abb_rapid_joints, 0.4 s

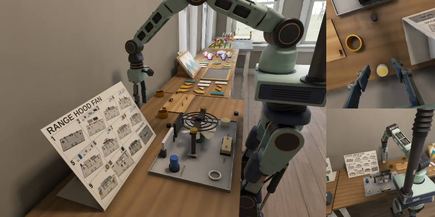R joints -18 59 -16 75 18 50 -3, 624 90 115, -1 0 -100, -1 100 0, 62. Torso joints 443. Base. Camera 147 931 535, 35 -83 -44, -93 -37 -5
MoveAbsJ [-18.3,58.5,-16.2,74.6,17.9,50.2,-2.9], vmax, fine, tool0;
g_MoveTo 62.3;
Set_torso [443.2];
Set_base [0.0,0.0,0.0];

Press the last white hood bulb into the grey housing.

MoveAbsJ [-14.8,69.8,-15.6,57.4,17.9,54.9,-1.8], vmax, fine, tool0;
Set_base [-0.1,0.1,0.0];
